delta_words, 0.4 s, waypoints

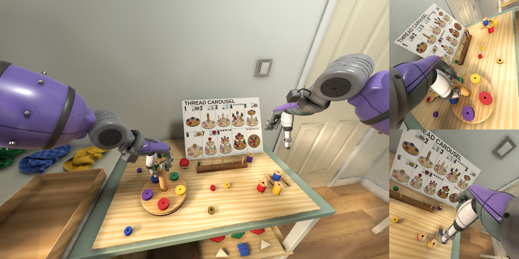R 279 229 378, 0 100 0, 2 0 100, 96, tips 15 -12 123, 21 106 124, 4 106 125, -13 107 122. L -112 329 318, 0 100 0, -64 0 -77, 25, tips 14 -26 124, 24 -65 125, 6 -67 125, -10 -43 56. Base. Head -8 29. Camera 460, 0 48 88, 100 0 0

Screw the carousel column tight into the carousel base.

R right 0t500500500 L near 1 ccw 18 close 1t500501500i500500500m500501500r500500500 B500500500
